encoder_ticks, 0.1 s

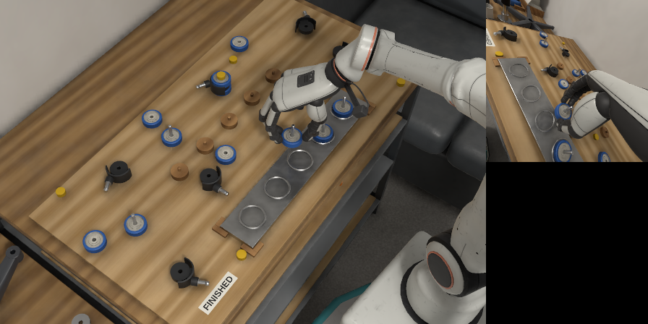R joints 21 -4 124 30 56 -102, 518 -40 96, 2 1 -100, 78 62 2, 42, tips 21 34 177, 34 97 178, 9 98 178, -14 60 79, -31 59 72. Torso joints 379. Base. Camera 5 650 1190, 40 -41 -82, -72 -69 -1
2291,1999,3459,2390,2691,885,42,21,34,177,34,97,178,9,98,178,-14,60,79,-31,59,72,379,0,0,2048

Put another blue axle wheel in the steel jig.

2300,2000,3478,2395,2682,871,27,23,50,173,33,88,176,9,90,175,-14,60,79,-30,59,72,379,0,0,2048
